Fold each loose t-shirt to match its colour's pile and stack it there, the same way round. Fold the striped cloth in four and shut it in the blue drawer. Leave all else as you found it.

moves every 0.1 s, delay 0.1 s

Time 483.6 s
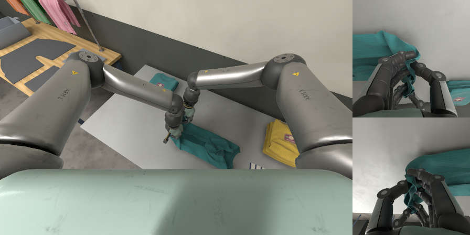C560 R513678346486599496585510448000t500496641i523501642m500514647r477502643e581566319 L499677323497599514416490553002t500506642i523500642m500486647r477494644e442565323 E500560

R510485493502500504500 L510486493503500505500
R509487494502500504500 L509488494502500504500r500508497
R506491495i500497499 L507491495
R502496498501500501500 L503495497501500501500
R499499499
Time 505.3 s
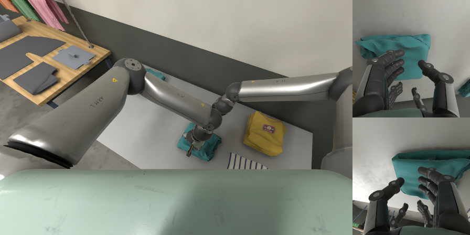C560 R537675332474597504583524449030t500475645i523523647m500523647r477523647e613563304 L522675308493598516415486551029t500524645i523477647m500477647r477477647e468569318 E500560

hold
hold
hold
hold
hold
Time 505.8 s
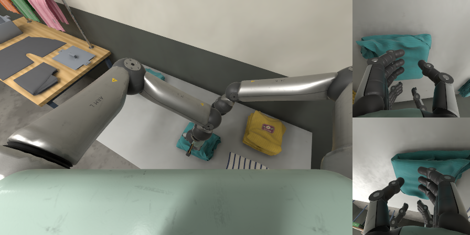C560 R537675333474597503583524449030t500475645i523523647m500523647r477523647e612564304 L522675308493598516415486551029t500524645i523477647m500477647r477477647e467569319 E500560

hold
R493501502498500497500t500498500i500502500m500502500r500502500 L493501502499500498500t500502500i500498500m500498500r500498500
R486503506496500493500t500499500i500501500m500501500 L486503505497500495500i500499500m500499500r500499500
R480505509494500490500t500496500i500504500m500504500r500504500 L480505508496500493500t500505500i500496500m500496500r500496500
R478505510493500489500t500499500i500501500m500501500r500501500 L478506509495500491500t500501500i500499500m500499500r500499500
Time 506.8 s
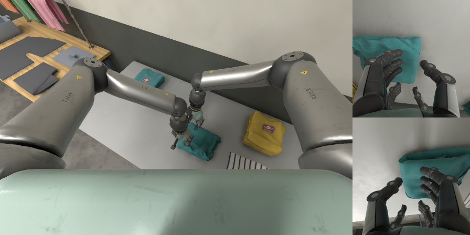C560 R524680340502599487585491448042t500470645i523529647m500529647r477529647e577566320 L509680315513599504415509552042t500531645i523471647m500471647r477471647e436572322 E500560

R497499500499500498500 L497500501500500499500
R501499499
hold
hold
hold
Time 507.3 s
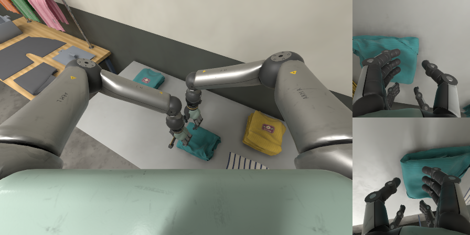C560 R523680340503599486585489448048t500467645i523532647m500532647r477532647e574567321 L508680315514599504415510552047t500533645i523468647m500468647r477468647e434572322 E500560

R499505499 L500505499500500499500
R499510499500500499500 L500510499499500499500
R499514499 L500514499499500499500
R499515500500500499500 L500515499
R499516499499500499500 L500516499500500498500e501508498
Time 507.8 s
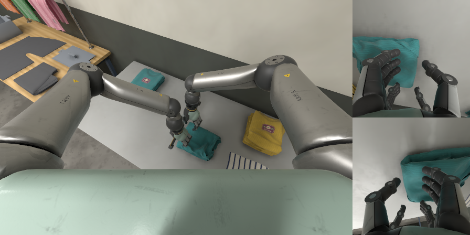C560 R523686340505599485585488448048t500467645i523532647m500532647r477532647e571570321 L508686315515599503415512551047t500533645i523468647m500468647r477468647e434576321 E500560

R498516499 L500516499499500498500e501508498
R499514499500500499500 L500514499
R499510499 L500511499
R500505499 L500506498500501499500
R500501499
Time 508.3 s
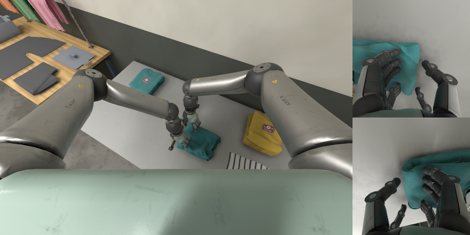C560 R522692340506599484585487448048t500467645i523532647m500532647r477532647e567575320 L508693315517598501416514552047t500533645i523468647m500468647r477468647e434579320 E500560

L500499499500500500500
hold
hold
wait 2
R500501499 L500500499
R500502499 L500501499
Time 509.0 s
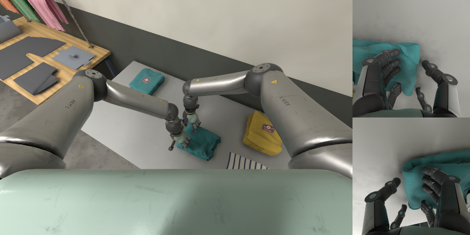C560 R522693340506599484585487448048t500467645i523532647m500532647r477532647e567575320 L508693315518598501416514552047t500533645i523468647m500468647r477468647e434579320 E500560

R500502498 L500502499
R500502498 L500502499
R500503498 L500501499
L500501499
R500502499 L501502499
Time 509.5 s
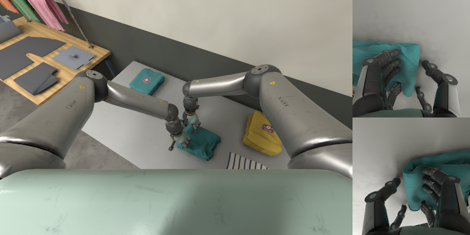C560 R522694340506599484585487448048t500467645i523532647m500532647r477532647e566576320 L508694315517598501416514552047t500533645i523468647m500468647r477468647e434580320 E500560

Ri500500499m500500499r500500499
R500501498 L500500499
R500501498500500500500 L500500499
R500502499 L500501499
hold
R501502498 L500501499
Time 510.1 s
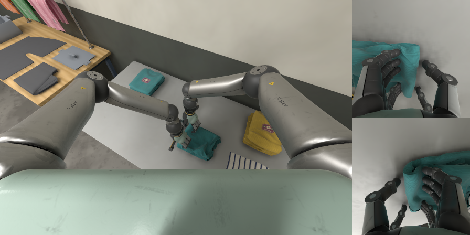C560 R522695340506599484585486449047t500467645i523532646m500532646r477532646e566576320 L509694315518598501416514552047t500533645i523468647m500468647r477468647e435581320 E500560

Ri500500501m500500501 Li500499499m500499499
Rt500499500 L500501499
Rt500499500
Lt500501500m500499500r500499499
hold
Rt500501500i500498500m500498500r500499500 Lt500498500i500500501m500500501r500502500
R501502498i500499500m500499500r500500501 L501501499t500499500i500499501m500499501r500501500
R502502498t500506499i500497499m500497499r500497500 L502502499t500495499i500502500m500502500r500502500
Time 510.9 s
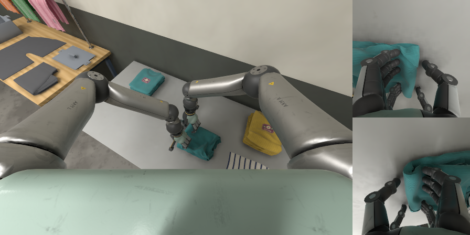C560 R522695340506599485585486449047t500467645i523532647m500532647r477532646e566576320 L509695315517598502416514552047t500533645i523468647m500468646r477469646e435581320 E500560

R502502497t500514497i500493499m500493499r500493499 L502502498t500487497i500507499m500506499r500506499
R502502497t500516496i500492498m500492498r500492498 L502501498t500485497i500508499m500508499r500508499
R502501498t500519494i500488498m500488498r500489498 L502500498t500480494i500511498m500511498r500511498
R501501498t500519494i500487498m500487498r500488498 Lt500480493i500513498m500513498r500513498
R501501498i500488498m500488498r500489498 L500501499t500484494i500512498m500512498r500511498
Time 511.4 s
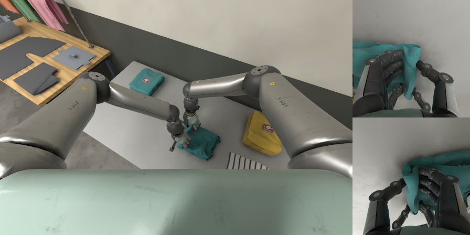C560 R523695340507598484585486449015t500487639i523521644m500520644r477520644e566577320 L510695315518598501416514552017t500513640i523479645m500478645r477480645e435581320 E500560

Rt500510497i500489499m500490499r500491499 L501502499t500489496i500510498m500510498r500510498
R501502499t500506499m500492499r500493499 Lt500494499i500507499m500508499
R501502498i500493499m500492499 L500501499t500495500
R501502498t500506499i500493499r500495499 L500501499m500507499r500505500
R501502499t500508497i500493499m500491498r500494499 L501502499t500492498i500506499m500509498r500506499
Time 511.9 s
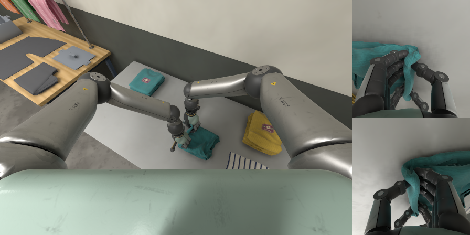C560 R524695339507599484585486448006t500492640i523514644m500516645r477513644e567576320 L511695315518598501416515552006t500507639i523486644m500483645r477487644e436582320 E500560

R502502498t500510496i500492498m500490497r500493498 L501502498t500490496i500508498m500510497r500508498
Rt500511495i500491498m500489497r500493498 L501502498t500489495m500511497
R502502498t500512495i500491498m500489497r500493498 L501502498t500488495i500508498r500508498
R503502498 L501502498m500512497
Rm500488496 L502502498
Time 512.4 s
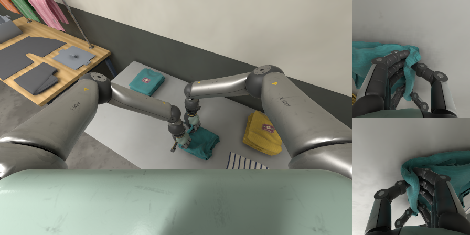C560 R525695339507599484585486448005t500492640i523511645m500515646r477511645e569576320 L511695314518598501416515552005t500507640i523488644m500484646r477489645e437582320 E500560

R502502498t500513494i500492497r500493497 Lt500487494i500508497m500513496r500509497
L501502498
R502502498i500492497r500492497
hold
L500501498
hold
L500502499
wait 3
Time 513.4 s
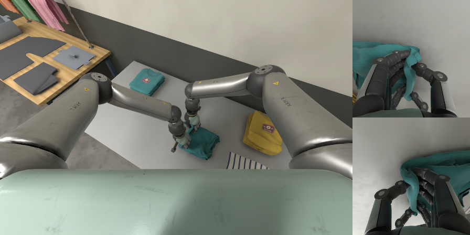C560 R525695339506599484585486448005t500492640i523511644m500515646r477510645e569576320 L512695314518598501416515552005t500507641i523489644m500484646r477490645e437582320 E500560

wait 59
R504497498 L501497498
R506492497500500501500 L502491497501500501500
R506488497501500502500m500487496 L504487497501500502500t500486493
R506486497501500502500t500513494i500493498 L505485496501500502500i500507498m500514495
R506485496501500502500 L504484495501500502500r500508497
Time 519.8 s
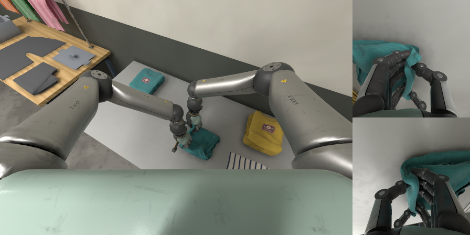C560 R527690337504599485585489449005t500493641i523509644m500515646r477510644e575573320 L513690313516599502415512552005t500506641i523491644m500483646r477490645e439579320 E500560

R506484496t500514493m500486495 L503484496502500502500
R506483497501500501500i500493497r500492497 L503483496502500502500t500486493r500509497
R506483496501500502500 L504483496501500502500
R506483495 L505482496501500502500m500515495
R507482496501500502500 L506482495501500502500t500485492i500506497r500509496e511487503
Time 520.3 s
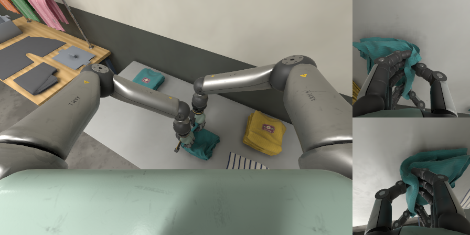C560 R530681335501599487585492448005t500493641i523508644m500515646r477509644e584567319 L515681311512599505415508552005t500506641i523492644m500484647r477490646e443575322 E500560

R507481495501500502500 L507481494501500502500
R508480495501500502500 L507480494501500502500i500507497
R508480494 L507481494501500502500
R507479495501500502500 L508480494501500502500i500506498
R507479495501500502500 L507479494501500502500
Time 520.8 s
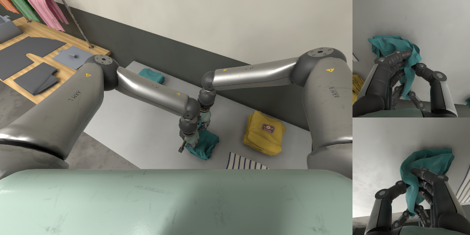C560 R535671333498599489586496448005t500493641i523508644m500515646r477509644e593560316 L519671309509599507415504552005t500506641i523493644m500484647r477490645e449568323 E500560

R507479495501500502500 L507478494501500502500
R506478495501500502500t500515493 L507478495502500502500
R505476495501500502500 L506477495502500502500e516478500
R504475495501500502500 L505475495501499502500r500509496e516468500
R504474496t500515492i500493497m500485495 L504474496501499502500e514471499
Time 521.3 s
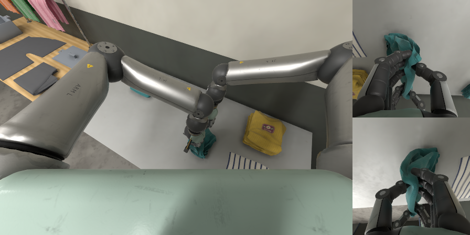C560 R538659331494599492586501448005t500493642i523508644m500515647r477509645e602553311 L523658306505599509415499552005t500506641i523493644m500484647r477491645e457557323 E500560

R504472496501500501500r500492497 L504472496501500502500e512470497
R503472497501500502500 L503472496501500502500e510469497
R502472497501500502500i500493497 L503472496501500502500e509471496
R503472496 L503472497501500502500e507470495
R502472498501500502500 L502472497e507468493
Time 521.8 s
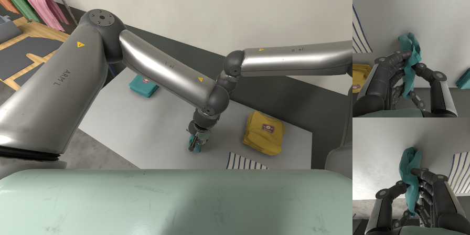C560 R540644329491599494586504448005t500493642i523507644m500515647r477509645e609545307 L525643305501599512415495552005t500506641i523493644m500484647r477491645e463540321 E500560

R501474499501501502500 L501475497501500502500e507474493
R501476499501503502500t500516492 L500476500502503502500e505473492
R500478500502505502500 L498477502502506502500e502470491
R498478502502508503500 L494478505502508503500e499473492
R497479503502509503500i500493497m500484494 L491479507502508503500
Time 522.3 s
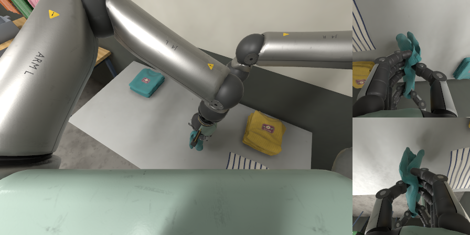C560 R541631330486599498581510442005t500493642i523507644m500515647r477509645e614539302 L524631306498599515419490558005t500506641i523493644m500484647r477491645e464525316 E500560

R497480504502509503500r500491496 L489480510502509503500
R496482505502509503500t500516491 L487483511502509503500
R495485505502509503500 L486486512502509503500
R495489504502509502500r500491497 L487490510502508502500m500516495
L491494505502505501500i500505498
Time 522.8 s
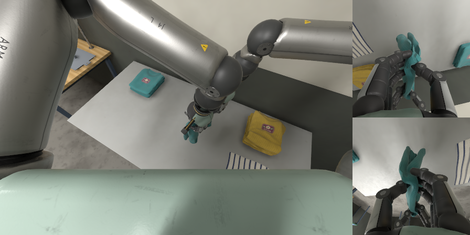C560 R539623333481598504569516430005t500493642i523507644m500515647r477509645e617537299 L518623313496598519431484570005t500506641i523494644m500484647r477491645e458518315 E500560

R499498500501502501500 L496498501501502501500
Li500505498r500509496
R500499499500500500500 Lt500484492
hold
Li500505498m500516494
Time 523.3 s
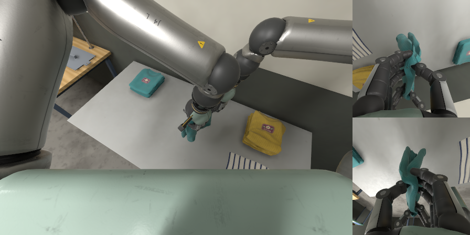C560 R539622333480598505568517429005t500493642i523507644m500515647r477509645e617537298 L518622313495598520432482571005t500506642i523494644m500484647r477491645e458517315 E500560

Lr500510496
Ri500493498
Lt500484491i500505498
R498499499501501500500r500491496 L497498499501501500500
R495498500502504501500i500493497 L491497503502504501500
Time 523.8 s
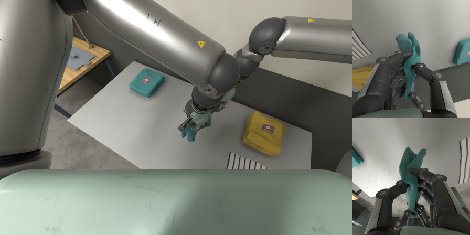C560 R539622333481598506568518429005t500493642i523507645m500515647r477509645e617537298 L517622313495598520433482572005t500506642i523495644m500484647r477491645e458517315 E500560

R491497501503508502500 L485497507503507502500
R488496502504509502500e497498502 L481497509504509502500
R486496502504508502500e494497504 L480497510505509502500
R485497503504509502500 L479497510504508502500
R484498503504509503500 L479497510504508502500
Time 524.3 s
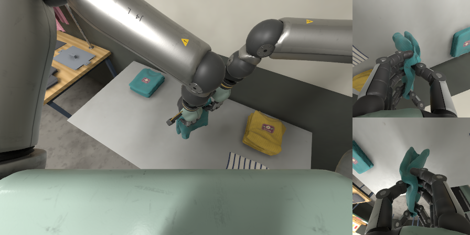C560 R533621335479596515555525420005t500493642i523506645m500515647r477509645e616536300 L509621319495596528445475580004t500506642i523495644m500484647r477491645e451514315 E500560

R483498502504508502500 L479498510504508502500e484494498
R482497501504508502500 L479498511504508502500
R482497502504508502500 L479498510504508502500
R483498502504508502500 L479498509504508502500m500517494
R484498502504508502500m500484494 L480498510504508502500
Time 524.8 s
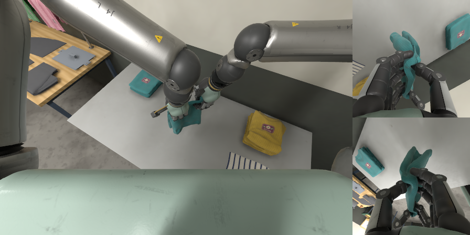C560 R524620337478594525541533415005t500493642i523506645m500515647r477508645e609536305 L498620326497594535459467585004t500506642i523496643m500484647r477492645e441511314 E500560

R485498502504508502500i500493497 L481499509504508502500
R486499502504508502500 L483499508504508502500i500504498
R487499502504508502500t500517491 L484499508504507502500
R489499502504507502500 L486499507503507502500
R491499502504507502500 L487499506503507502500
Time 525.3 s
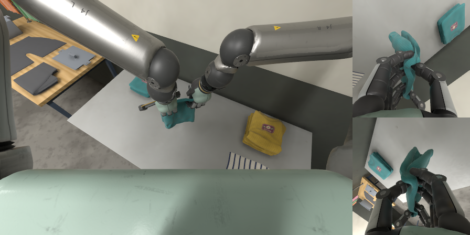C560 R517620339479591535527540413004t500493642i523506644m500515647r477508645e602536310 L490620331499591541473460588004t500506642i523496643m500484648r477492645e433511313 E500560

R493499502504507502500 L488499506504507502500
R494499502504506501500e489496505 L490499506505506501500e489499498
R495499502504506501500 L491499506504506500500e488499497
R495499501504506501500 L492499506504506500500e488501498
R496499501504506500500 L493499507504505501500e489504500
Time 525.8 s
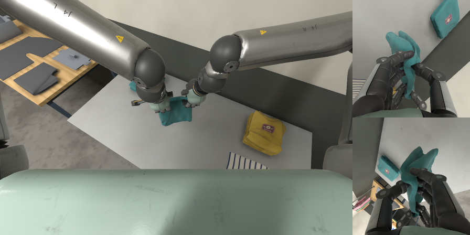C560 R513620341481588544516547413004t500493642i523506644m500515647r477508645e596534313 L485620336503588548485453587004t500506642i523497643m500484648r477492645e426510312 E500560

R497499502504506500500m500484494 L494500507504505501500e490506501
R497499502504506500500e487495504 L495500507504505500500e489504500
R497499501503505500500e486490503 L496499506504505500500
R497499500503505500500 L496499506504505500500
R498499500504505500500e486491503 L497499506503505500500t500484491
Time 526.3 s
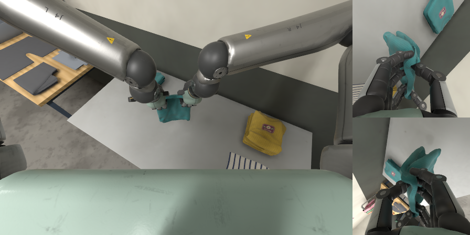C560 R511620343486585551507552415004t500493642i523506644m500515647r477508645e588531315 L483619340507584553494447585004t500506642i523497643m500484648r477492645e421512311 E500560

R499500501503505501500e486488501 L497500506503504501500
R499499501503504501500 L498500505503504501500
R499499500503504500500e487491501 L499499504503504500500
R500500499502504500500 L499499504503503500500
R500499499
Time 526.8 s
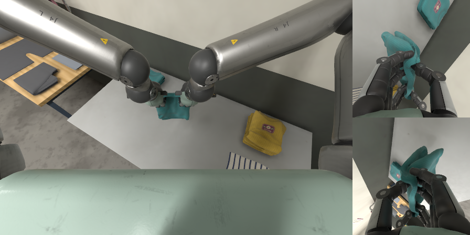C560 R511620344490582557500557418004t500493642i523506644m500515647r477508645e580525316 L482619344510581557500443582004t500506642i523497643m500484648r477492645e418514311 E500560

hold
L501499499
hold
hold
hold
hold
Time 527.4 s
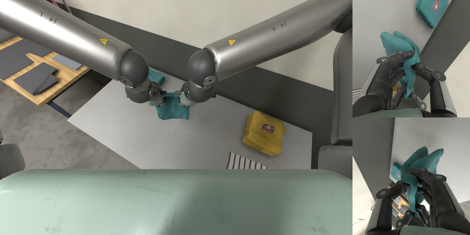C560 R511620344490582557499557418004t500493642i523506644m500515647r477508645e580525316 L482619344511581557501442582004t500506642i523497643m500484648r477492645e418514311 E500560

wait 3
B500501500
B501505498
B503512493
B504519489
B506526485
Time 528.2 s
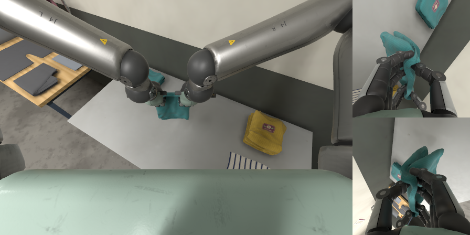C560 R510620344490582557499557418004t500493642i523506644m500515647r477508645e578525316 L481619344510581557501442582004t500506642i523497643m500484648r477492645e415514312 E500560

L496500499500500499500 B507533481
B509540478
B510546474
B512550471
B513555469
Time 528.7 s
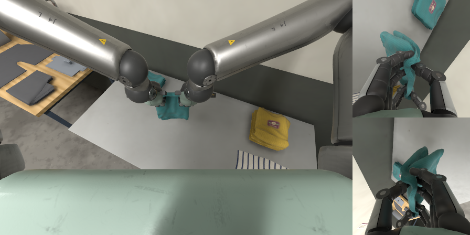C560 R511620344490582557499557418004t500493642i523506644m500515647r477508645e578525316 L482619344511581557501442582004t500506642i523497643m500484648r477492645e415514313 E500560

Lt500484491 B514559467
B515563464
B516566462
B516568461
Rr500491496 B516567462
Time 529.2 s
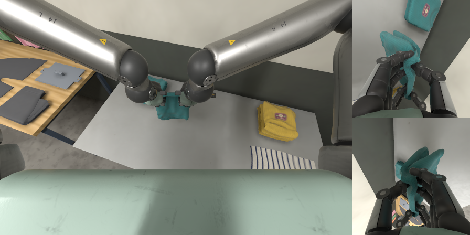C560 R511620344490582557499557418004t500493642i523506644m500515647r477508645e578525316 L482619344511581557501442582004t500505642i523497643m500484648r477492645e414514314 E500560

B517567462
B517568461
B516566462
B515564463
R500499498501500500500 Lr500510496 B515561466
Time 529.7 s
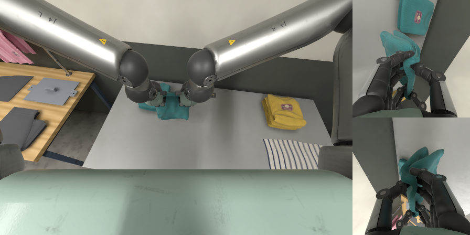C560 R511620344490582557499557418004t500493642i523506644m500515647r477508645e579525316 L482620344511581557501442582004t500505642i523497643m500484648r477492645e415514313 E500560

B514558468
R502499499 B512553470
Li500503499 B511548472
B510542476
B508536479
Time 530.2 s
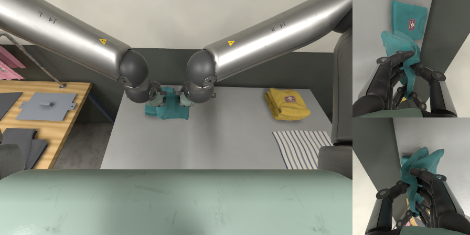C560 R511620344490581557499558418004t500493642i523506644m500515647r477508645e580525316 L482620344511581557501442582004t500505642i523497643m500484648r477492646e417514312 E500560

Rm500483494 B506530482
B505523486
B504516491
Ri500493497 B502509495
hold
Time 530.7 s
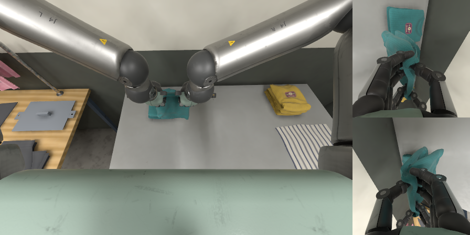C560 R511620344490581557499558418004t500493642i523506644m500515647r477508645e581525316 L482620344511581557501442582004t500505642i523497643m500484648r477492646e418514311 E500560

Lm500518493
hold
hold
hold
hold
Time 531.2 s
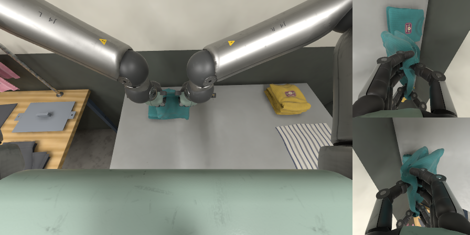C560 R511620344490581557499558418004t500493642i523505644m500515647r477508645e580525316 L482619344511581557501442582004t500505642i523497643m500484648r477492646e417514311 E500560

hold
hold
L501499498
hold
hold
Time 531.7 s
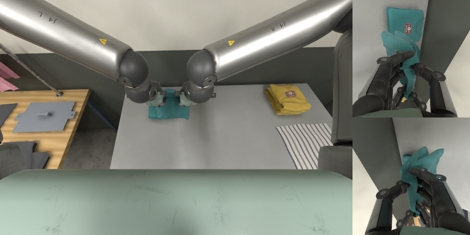C560 R511620344490581557499558418004t500493642i523505644m500515647r477508645e580525316 L482620344511581557501442582004t500505642i523497643m500484648r477492646e417514311 E500560

hold
R500499499
Lt500484491
hold
Li500503499
hold
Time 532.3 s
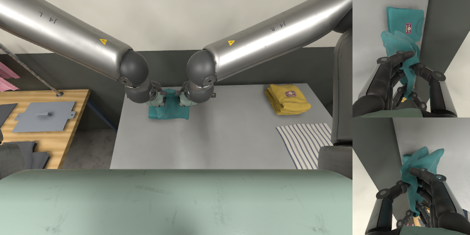C560 R511620344490581557499557418004t500493642i523505644m500515647r477508645e580525316 L482620344511581557501442582004t500505642i523498643m500484648r477492646e417514311 E500560

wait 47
R498499503 L497499503
R495499508501500500500 L494499508501500500500
R494499510 L493500511
R493500511501500500500 L492500512501500500500
R493500512502500500500 L492499512502499500500
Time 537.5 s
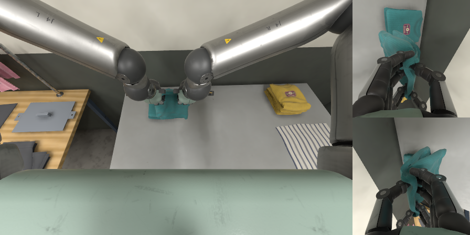C560 R509620348490581558500558419004t500493642i523505644m500515647r477508645e579526317 L480620348511581558500442581004t500505642i523498643m500484648r477492646e413516311 E500560

R493499513 L492499513
R493499513501499500500 L492499514
R493500514502499500500 L492500514501500500500
R493500515 L492500515502500500500
R493500516502500501500 L491500516
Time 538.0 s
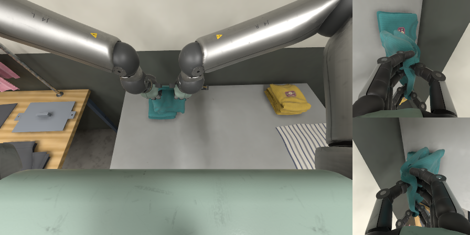C560 R505620356490579560501560420004t500493642i523505644m500515647r477508645e576529318 L476620356511579560500440580004t500505642i523498643m500484648r477492646e407518310 E500560

R492500517 L491500517502499500500
R493500518502500500500 L491500518e487516500
R493500519502499500500 L491500519502500501500e486517500
R492500519502499500500 L490501519502500501500e491511500
R493500520 L492500520502499500500
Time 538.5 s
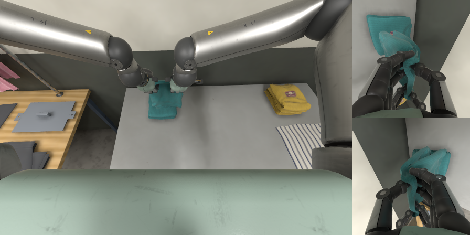C560 R500620366489578562501562422004t500493642i523505644m500515647r477508645e574531319 L471620366510578562500438578004t500505642i523498643m500484648r477492646e402524309 E500560

R494500520502500500500 L492500520502499500500
R494501521502500501500 L492500521503500500500
R494501522502500501500e492504502 L492500522
R494501522502500500500 L492501523502500500500
R494500523502500500500 L492501523502500500500e497512502
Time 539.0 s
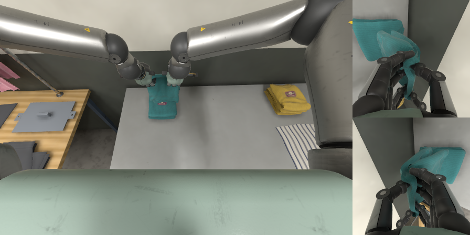C560 R496621378489576564501565424004t500493642i523505644m500515647r477508645e569533320 L467621378510576565499435576004t500505642i523498643m500484648r477492646e399527309 E500560

R494501524502500500500 L492501523502500500500e494517502
R494502524502500500500 L492501524502500500500e497515503
R495503523502500500500 L492502524502500500500
R495503523502500501500 L493503523502500500500
R496502524502500501500 L495502523502500500500
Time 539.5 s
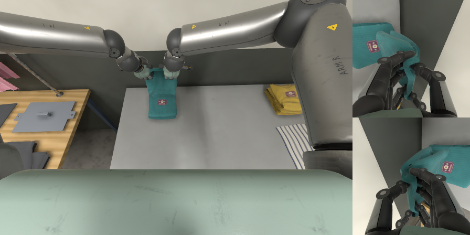C560 R492623392489574566502567425004t500493642i523505644m500514647r477508645e564537321 L463623392510574567499433574004t500505642i523498643m500484648r477492646e398533310 E500560

R498503523502500500500 L496502523502500500500
R499503522502500500500 L496503523502500500500
R499503522503500501500 L497504522502500500500
R500505522 L497504522502500501500
R501506522502500500500 L499505522502500501500
